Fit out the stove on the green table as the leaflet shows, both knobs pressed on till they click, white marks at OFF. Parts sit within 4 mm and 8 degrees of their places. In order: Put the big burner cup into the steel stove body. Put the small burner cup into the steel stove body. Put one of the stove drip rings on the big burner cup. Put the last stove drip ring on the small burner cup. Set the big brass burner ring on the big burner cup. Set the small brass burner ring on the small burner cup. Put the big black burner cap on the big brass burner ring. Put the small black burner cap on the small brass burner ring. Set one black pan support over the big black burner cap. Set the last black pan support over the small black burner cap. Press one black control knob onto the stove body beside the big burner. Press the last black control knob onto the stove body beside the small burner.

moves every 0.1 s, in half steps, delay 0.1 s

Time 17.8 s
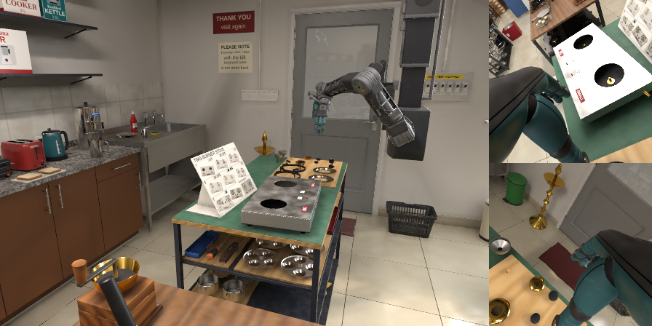C516 R626575825492599494509507599096t515488623i521606624m504606625r487607622e716527827 L606578708495599510527492596096t515512623i521394624m504394625r487393622e645510645

hold
Rm500498500
Ri498500500m500481499r500489501
Ri496500500m500456485r500458494
Ri495500500m502445462r502436467
Rm502458456r503449447
Ri498500500m502482468r502477457
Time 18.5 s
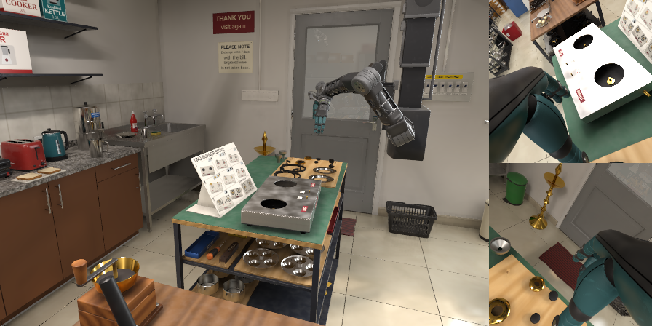C516 R626575825492599494509507599076t515488623i517605624m505553600r488550603e716527827 L606578708495599510527492596096t515512623i521394624m504394625r487393622e645510645

Rr501496479
Rm500499494r500499493
Rt500501500i500499500m500500496r500500495
R497508507501500503500t500505501i500496501r500501496 L497500497503498499500
R491518516503498508500t500506501i500495501 L493498495506494501500
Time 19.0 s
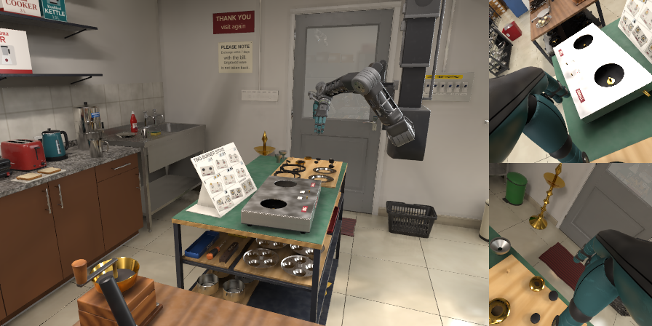C516 R626575825492599494509507599070t515489623i516604624m506544575r490540567e716527827 L606578708495599510527492596096t515512623i521394624m504394625r487393622e645510645

R487528525505498513500t500508502i500492502m500500499 L488498488513488501500
R485534530506498516500t500515503i500484503m500500497r500500497 L483496484520482500500
R482538531505498518500t500507501i500493501m500500499r500500499e510536528 L475496478526478500500
R481538533505498518500t500511501i500490501m500500497r500500498e508546532 L470494474530474500500e484528436
R483540534505498518500t500514500i500487500m500500497r500500497e508550532 L469496467532470501500e482538427
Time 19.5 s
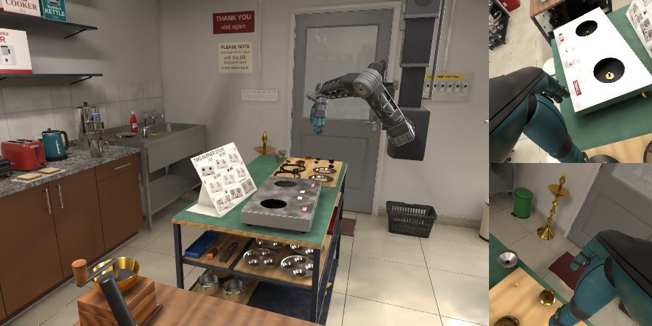C516 R622583833479598498507503600049t515503626i516590627m506544573r490540565e718532831 L601577705492596525513476596096t515512623i521394624m504394625r487393622e644512637

R484538532505498518500t499492498i499508498m500500502r500500502e510542526 L466496463533466499500e486542426
R484540532504498517500t500488498 L467496460533466499500e488548427
R483538534504498517500r500500503 L466498457531464498500e493548430
R484540532504498517500 L468500453529464497500e501542433
R484540532504498517500e511540520 L469500452529464497500e501548433
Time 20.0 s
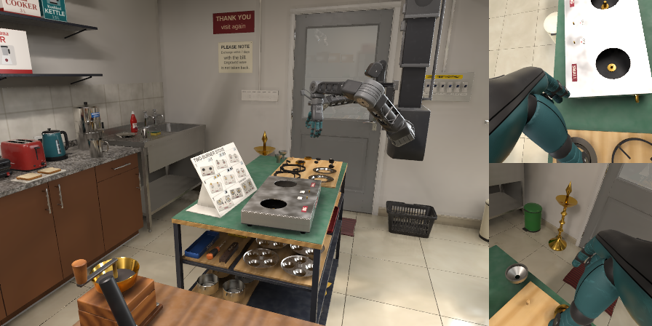C516 R616593842465594502505500600058t515497624i515597625m506544574r490540566e720542837 L592576695481585549483448584096t515512623i521394624m504394625r487393622e640524618

R484540532504496517500e511546520 L469502445528462497500e503556434
R484542532503498519500 L470504443526462496500
R482540531503498519500 L472506440526462496500
R484540532501498518500 L472508438526460496500e515560441
R484540532501498518500 L474510434524460495500
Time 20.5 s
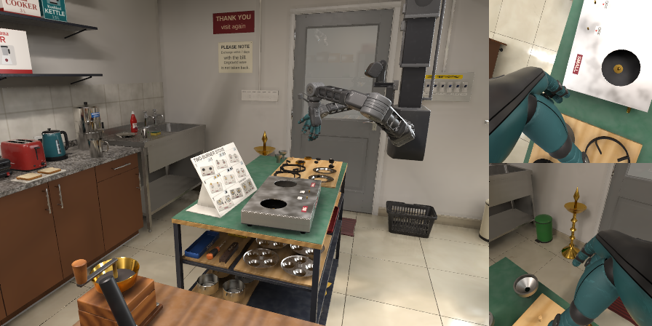C516 R611605851449586503503498600060t515496624i515597625m506544575r490540566e723553842 L582576679463571560453430554096t515512623i521394624m504394625r487393622e643540598

R484542532501498518500e506540511 L477510431524460495500
R484542532502498516500 L481512429524460495500
R486542533502498516500 L483514427523460492500
R484540532499498517500 L484516426521460492500
R484542532499498517500 L488518423521460492500
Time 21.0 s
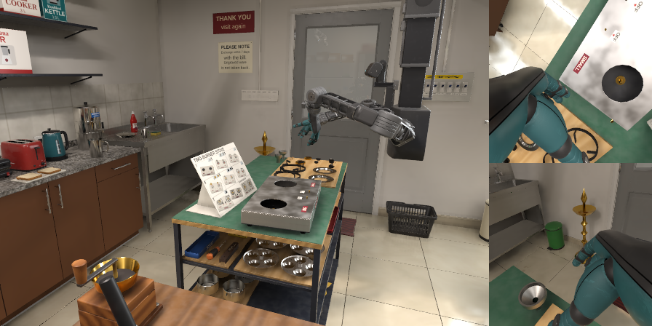C516 R606615860437577502501498600060t515496624i515597625m506544575r490540566e725561844 L576579660445562556435426518096t515512623i521394624m504394625r487393622e651556585

R484542532499498517500 L492520418521458492500
R485542530499498517500e498536504 L494522417518458493500
R484542532499498517500e497538503 L499522417518458493500
R484542532497498516500 L503522417519458491500
R485538529497498516500 L506524415519458491500
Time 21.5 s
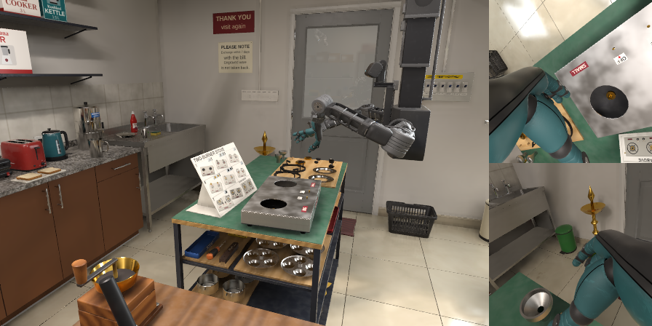C516 R601625868427568501500499600060t515496624i515597625m506544575r490540566e724568845 L574584640431557545430431482096t515512623i521394624m504394625r487393622e659570577

R488534523499498513500 L509528414517458490500
R493524517499500508500 L514528412517458490500
L518528412517458490500
L525530413517456490500
L529530412517456490500
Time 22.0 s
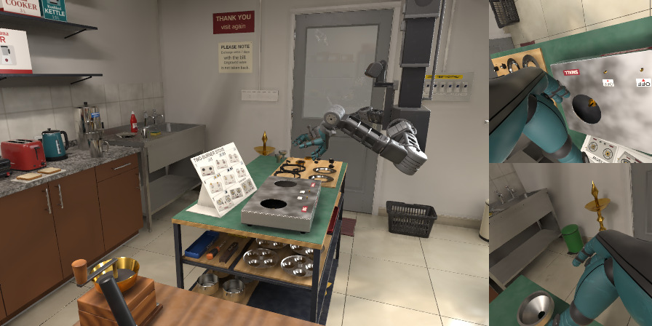C516 R599631872421562499499500600060t515496624i515597625m506544575r490540566e722573845 L578591616423558526439443445096t515512623i521394624m504394625r487393622e672587573

L531528413517458490500e549558504
L533528414515460491500e547554507
L532526422513462490500e543544507
L528524436512468492500
L521518450509476495500
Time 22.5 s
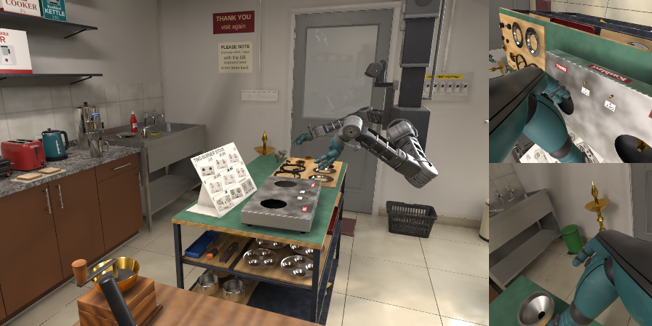C516 R599631872421562499499500600060t515496624i515597625m506544575r490540566e722573845 L586599593422562505461457419096t515512623i521394624m504394625r487393622e685601574

L515512465506482496500
L509506480503490497500
hold
hold
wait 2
Re504508502
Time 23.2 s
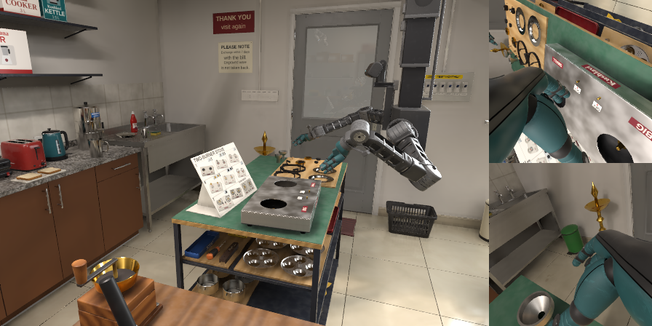C516 R599631872421562499499500600060t515496624i515597625m506544575r490540566e722573845 L589601586423564499469462413096t515512623i521394624m504394625r487393622e689604575

R498500499e508524501 Le497502501
Re513536501 L500500500
Re513538501
Re515538500
Re512538498
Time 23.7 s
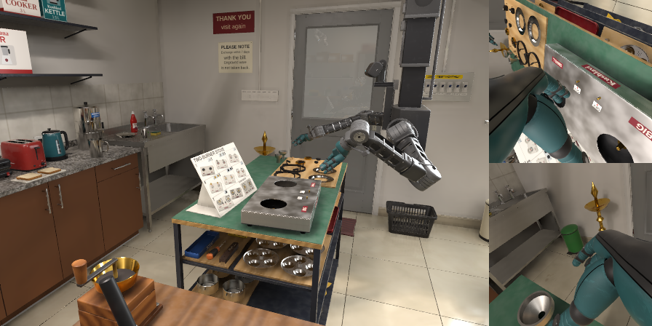C516 R599631872421562499499500600060t515496624i515597625m506544575r490540566e724579845 L589601586423564499469462413096t515512623i521394624m504394625r487393622e689605575

Re508538497
Re511538496
Re509538495
Re505538493
Re506540492
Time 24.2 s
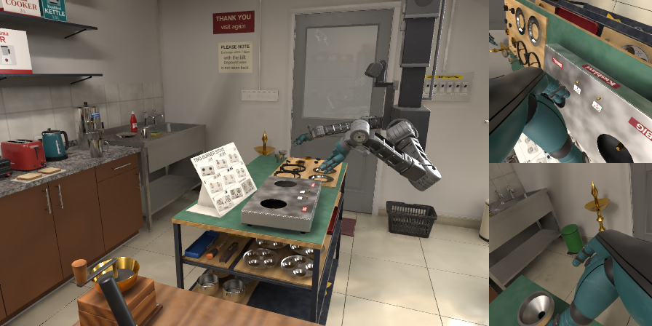C516 R599631872421562499499500600060t515496624i515597625m506544575r490540566e727591844 L589601586423564499469462413096t515512623i521394624m504394625r487393622e689605575

Re507542490
Re505542489
Re504544486
R498500499e501546483
Re500548480
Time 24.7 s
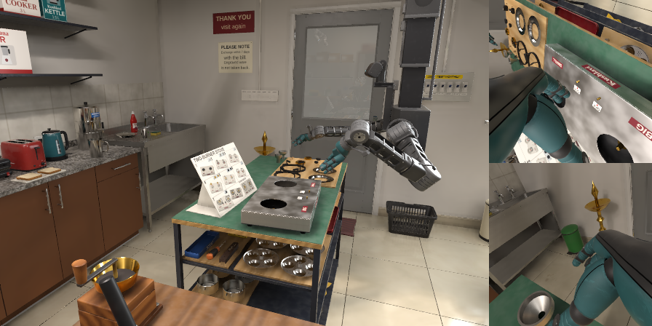C516 R599631872421562499499500600060t515496624i515597625m506544575r490540566e728603840 L589601586423564499469462413096t515512623i521394624m504394625r487393622e689605575

Re498548480
Re496552474
Re493552471
R498500499e490552467
Re488554462
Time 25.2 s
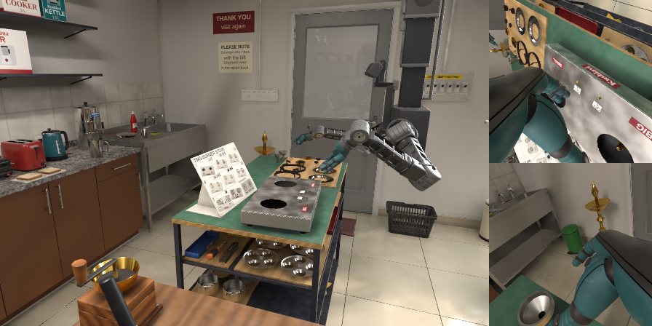C516 R599631872421562499499500600060t515496624i515597625m506544575r490540566e726616833 L589601586423564499469462413096t515512623i521394624m504394625r487393622e689605575

Re483554458
Re480552455
Re478550451
Re475546448
Re479534458
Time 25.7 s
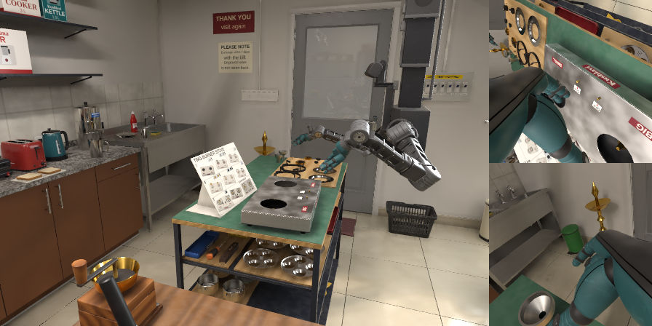C516 R599631872421562499499501600060t515496624i515597625m506544575r490540566e721629821 L589601586423564499469462413096t515512623i521394624m504394625r487393622e689605575

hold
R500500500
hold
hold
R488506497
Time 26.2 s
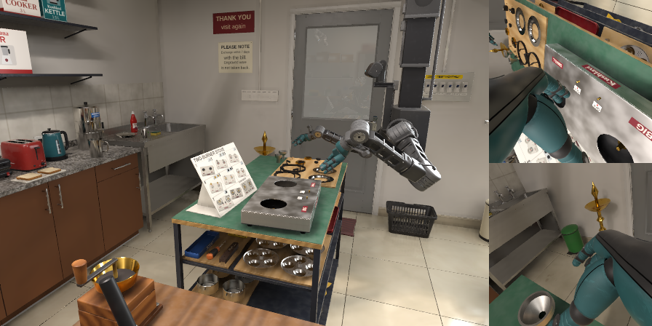C516 R599631872421562499499500600060t515496624i515597625m506544575r490540566e719631819 L589601586423564499469462413096t515512623i521394624m504394625r487393622e689605575

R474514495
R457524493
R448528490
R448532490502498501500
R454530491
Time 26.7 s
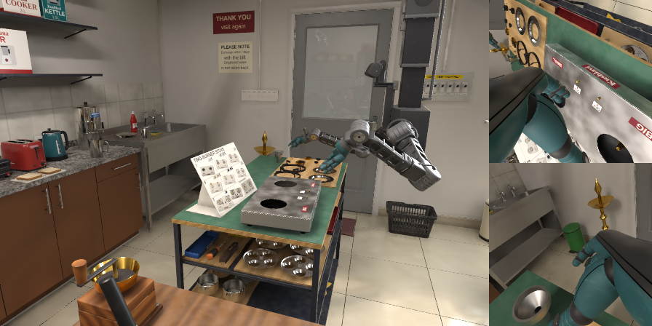C516 R588637871421562499498500600060t515496624i515597625m506544575r490540566e710630815 L589601586423564499469461413096t515512623i521394624m504394625r487393622e689605575

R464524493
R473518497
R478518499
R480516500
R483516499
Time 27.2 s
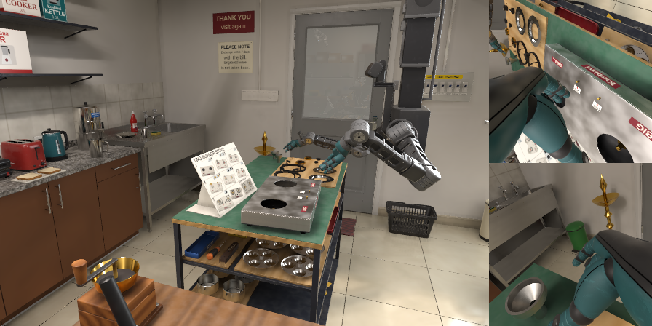C516 R581642870421561499498500600060t515496624i515597625m506544575r490540566e704629813 L589601586423564499469461413096t515512623i521394624m504394625r487393622e689605575

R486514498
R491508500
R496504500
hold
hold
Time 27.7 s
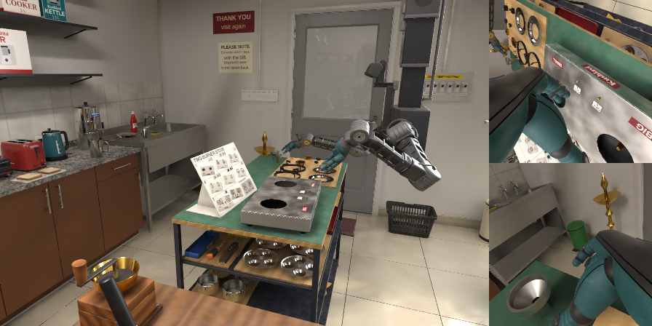C516 R578645870421561499498500600060t515496624i515597625m506544575r490540566e701628811 L589601586423564499469462413096t515512623i521394624m504394625r487393622e689605575

R500486500
R500474500
R501460503
R502454501
R500458500
R498470499
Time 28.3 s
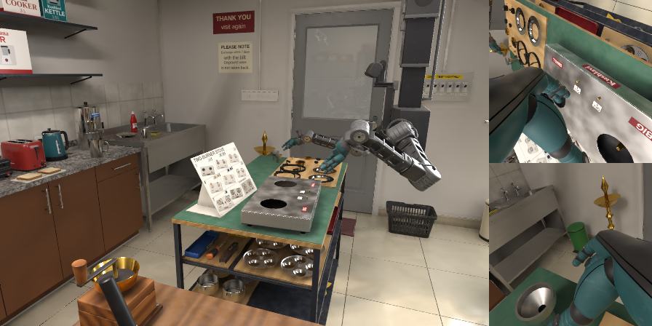C516 R578637870421561499498500600060t515496624i515597625m506544575r490540566e701626812 L589601586423564499469462413096t515512623i521394624m504394625r487393622e689605575

R500484500e500492509
hold
hold
hold
B500500501
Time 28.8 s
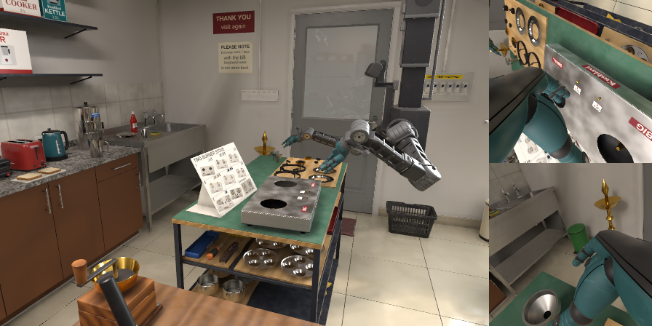C516 R578633870421561499498500600060t515496624i515597625m506544575r490540566e701625814 L589601586423564499469462413096t515512623i521394624m504394625r487393622e689605575

B500503507
B500508518
B500514532
B500520546
B501525557
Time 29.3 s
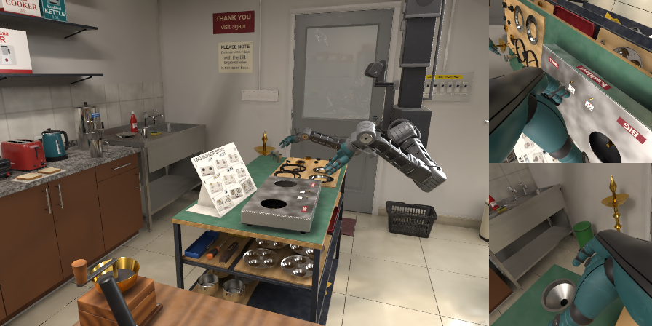C516 R566633856421561493491500600060t515496624i515597625m506544575r490540566e689625806 L595601574424564494475462411096t515512623i521394624m504394625r487393622e699605567

B502529565
B504531571
B506531576
B507531577
B508530576
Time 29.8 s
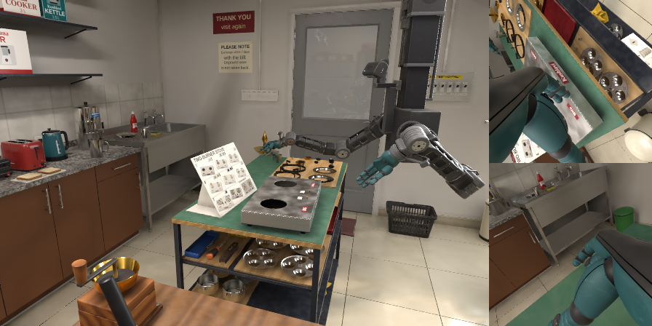C516 R526633795426561474466500594060t515496624i515597625m506544575r490540566e657625777 L626601530427564475498462408096t515512623i521394624m504394625r487393622e728605549

B509527572
B510524566
B510520558
B508515547
B506511535
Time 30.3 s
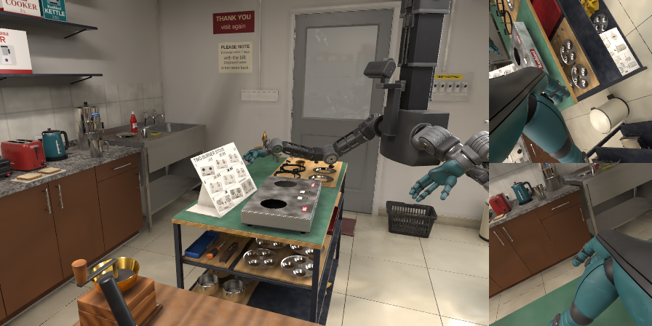C516 R502633736434562458446500584060t515496624i515597625m506544575r490540566e635625752 L659601500435564459519462410096t515512623i521394624m504394625r487393622e751605543

B504506521
B502502509
hold
hold
hold
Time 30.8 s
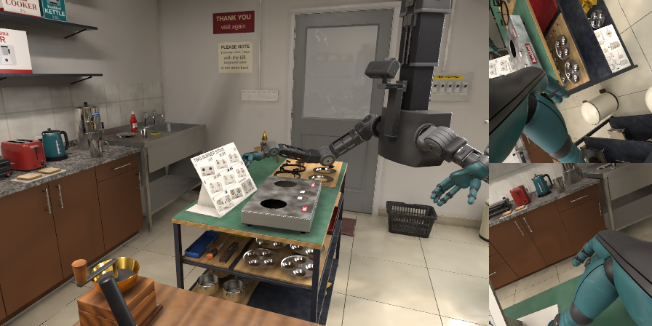C516 R497633717437562453440500580060t515496624i515597625m506544575r490540566e629625743 L670601493438564455525462411096t515512623i521394624m504394625r487393622e759605542

hold
hold
hold
R501500503
R509496515500502500500
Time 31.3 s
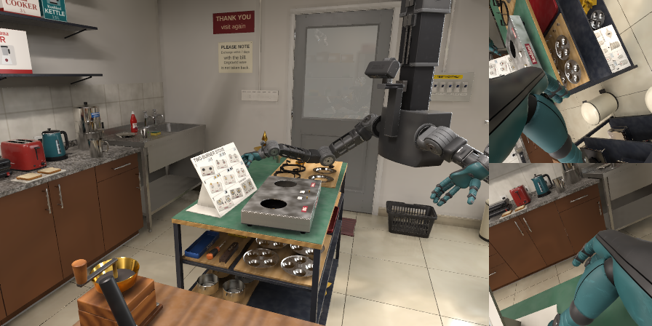C516 R497633717437561453440500580060t515496624i515597625m506544575r490540566e629625743 L670601493438564455525462411096t515512623i521394624m504394625r487393622e759605542

R519492532500506500500
R532490553500510500500
R542488570500514500500
R551486583500516500500
R554484591500518500500
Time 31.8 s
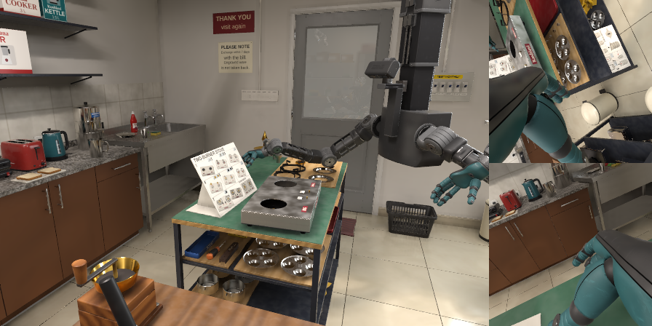C516 R503631728434561457446500584060t515496624i515597625m506544575r490540566e634628749 L670601493438564455525462411096t515512623i521394624m504394625r487393622e759605542

R554486593500518500500e543514556
R554488593500518500500e544510554
R555490594500518500500e546508550
R556492592500518500500e548506545
R556494592500518500500e547506542
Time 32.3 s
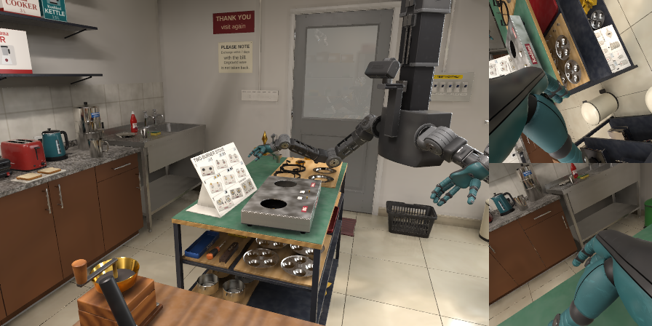C516 R518628753427561469460500592060t515496624i515597625m506544575r490540566e646632763 L670601493438564455525462411096t515512623i521394624m504394625r487393622e759605542

R554494593500520500500e546504540
R554494593501520498500
R555494594501518498500
R555498594500518500500
R555498594500518500500
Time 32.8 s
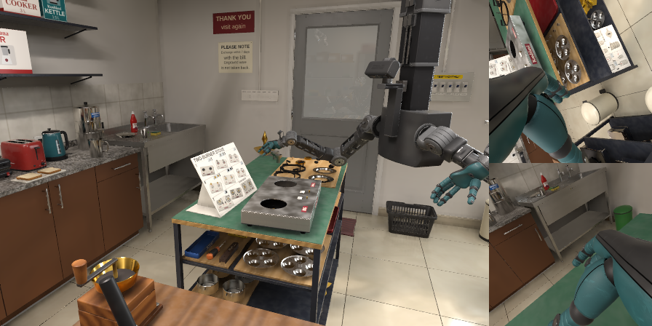C516 R533626778423562482477500597060t515496624i515597625m506544575r490540566e659634773 L670601493438564455525462411096t515512623i521394624m504394625r487393622e759605542

R554498593500518500500e544500525
R554498593500520500500e542498523
R555498594500520500500e540500517
R555500594501520498500e538500514
R554500593501518498500e535500511
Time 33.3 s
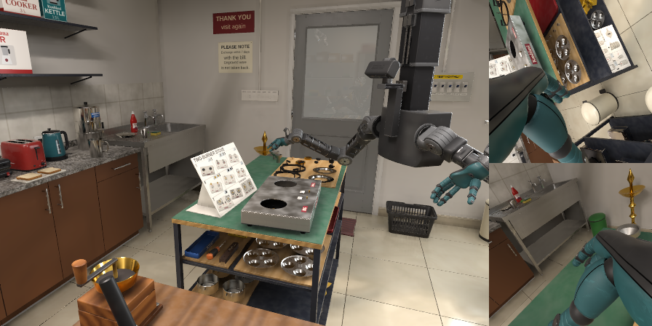C516 R547625803421561495494500600060t515496624i515597625m506544575r490540566e671634779 L670601493438564455525462411096t515512623i521394624m504394625r487393622e759605542

R554500593500518500500e533500510
R555502594500520500500e532500507
R555506594500520500500e528500506
R554506593502518501500e524500506
R554506593502518501500e521500507
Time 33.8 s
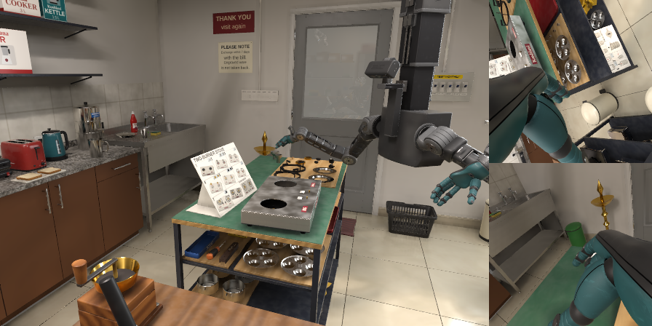C516 R564626831422562509512500599060t515496624i515597625m506544575r490540566e681634782 L670601493438564455525462411096t515512623i521394624m504394625r487393622e759605542

R554508593500520500500e517496505
R554508591500520500500e513494506
R550510585500518500500e510496507
R544512576501516498500e508496508
R532508557501512498500
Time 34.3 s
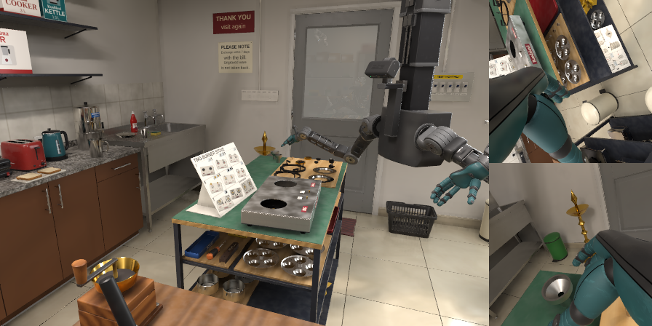C516 R577628853424561521527501596060t515496624i515597625m506544575r490540566e684633783 L670601493438564455525462411096t515512623i521394624m504394625r487393622e759605542

R523504538502508501500
R512504518
R504504506500502500500
hold
hold
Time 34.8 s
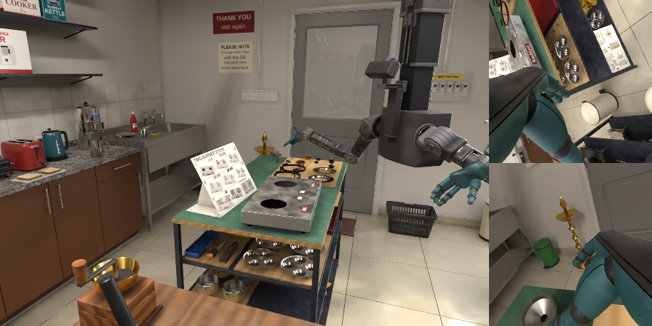C516 R582630862425561526533500594060t515496624i515597625m506544575r490540566e685632784 L670601493438564455525462411096t515512623i521394624m504394625r487393622e759605542

R488508502
R475518502
R459526504
R449534506
R449536508e462486503
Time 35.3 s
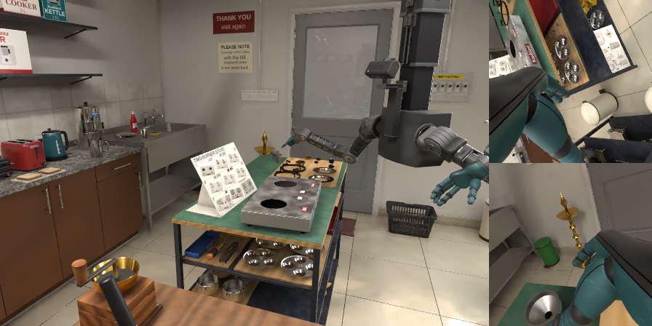C516 R577633863426562526533500594060t515496624i515597625m506544575r490540566e681632784 L670601493438564455525462411096t515512623i521394624m504394625r487393622e759605542

R454536506e463486504
R465528506
R473522506
R479518504
R481518505
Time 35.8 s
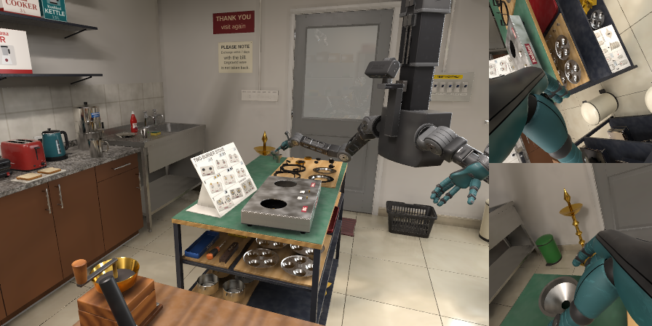C516 R566641865426562526533500594060t515496624i515597625m506544575r490540566e672629785 L670601493438564455525462411096t515512623i521394624m504394625r487393622e759605542

R484516506
R484514506
hold
hold
hold
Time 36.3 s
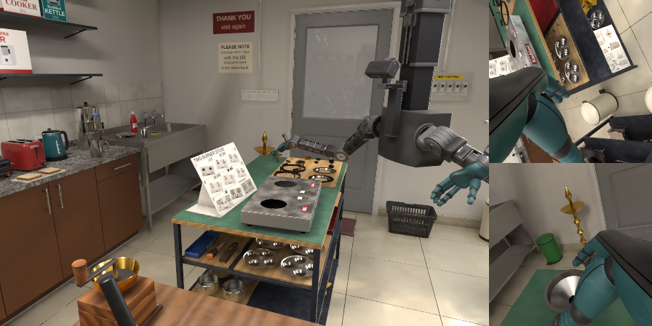C516 R562645866426561526533500594060t515496624i515597625m506544575r490540566e668628784 L670601493438564455525462411096t515512623i521394624m504394625r487393622e759605542

R500502500
Rt500507500i500492500
Rt500513500i500486500
Rt499512500i500487500
Rt499512500i500487500
Rt500502500i501496500
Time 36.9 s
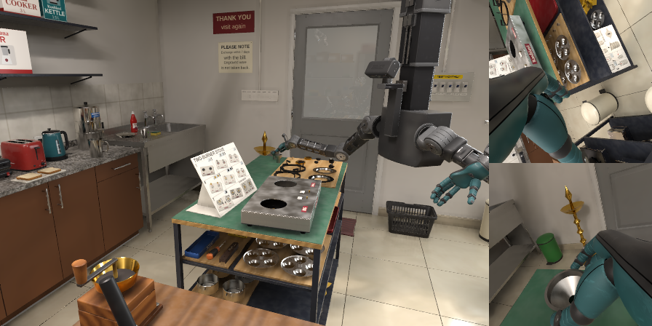C516 R562645866426561526533500594044t515506624i515586625m506544575r490540566e667628784 L670601493438564455525462411096t515512623i521394624m504394625r487393622e759605542

Rt501509500i501490500m500500498r500500498
Rt502516499i502484499m500500497r500500497
Rt501519499i501482499m500500497r500500497
Rt501520499i501481499m500500497r500500497
Ri501481498m500500497r500500497
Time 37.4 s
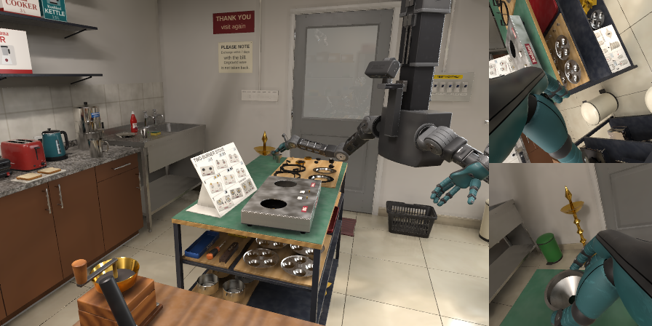C516 R562645866426561526533500594042t515507624i515584625m506544572r490540563e667628784 L670601493438564455525462411096t515512623i521394624m504394625r487393622e759605542

R500498500m500500497r500500497
R500482500m500500497r500500497
R500462500
R499444497m500500497r500501497
R498436490500498500500e504486515
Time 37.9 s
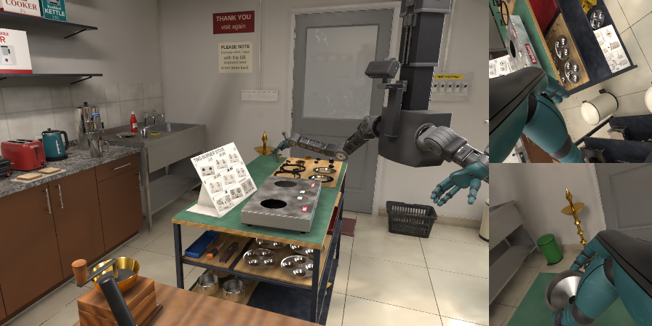C516 R562639866425561526533500594042t515507625i514584625m506544567r490541558e667627785 L670601493438564455525462411096t515512623i521394624m504394625r487393622e759605542

R496436468500492500500m501500497
R497440442501488498500m501500497r500501499
R495446415498484499500
R492446398498480499500e519512495
R490446391500478500500m500501499r500501499e519510497
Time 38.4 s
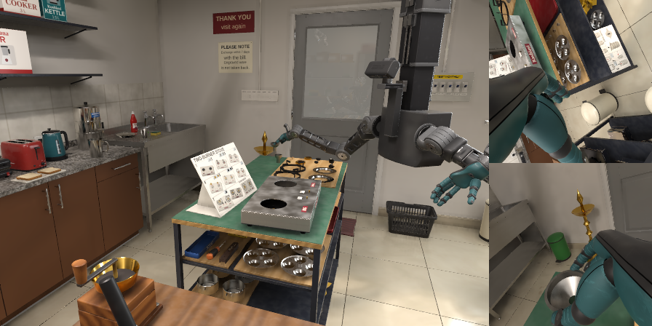C516 R561624852424562518524500597042t515507625i514584625m507544563r490542556e670627786 L670601493438564455525461411096t515512623i521394624m504394625r487393622e759605542

R491448389500478500500e514508497
R490454387500476500500e509508495
R491460385500476500500e505506493
R490468382498476499500e502506494
R491472380497476501500e498506495
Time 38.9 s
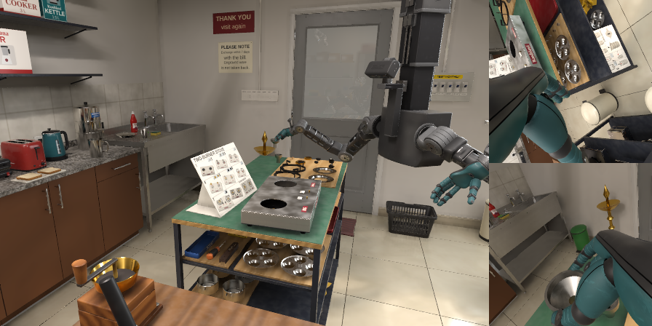C516 R558612821421562503503499600042t515507625i514584625m507545562r490543556e674630785 L670601493438564455525461411096t515512623i521394624m504394625r487393622e759605542

R489478380499474502500e496506494
R490482378500474500500e492504492
R490486378498474499500e486502492
R489486380498476499500e483500495
R489488380500476500500e478500495
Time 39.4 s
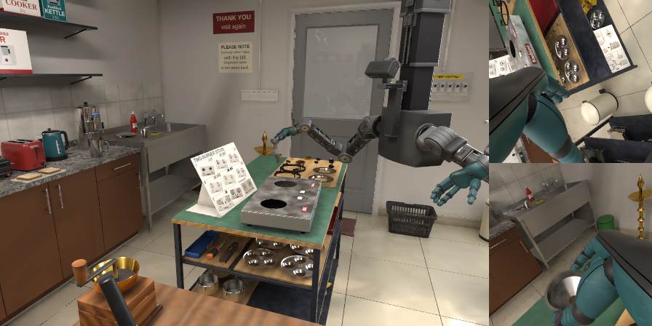C516 R555607785423562483479500598042t515507625i514584625m507545562r490543556e671631783 L670601493438564455525461411096t515512623i521394624m504394625r487393622e759605542

R489486380500474500500e473498493
R490488378498474499500e470498489
R490490378498474499500e466496488
R491492380500476500500e461498483
R491492380500476500500e459498480
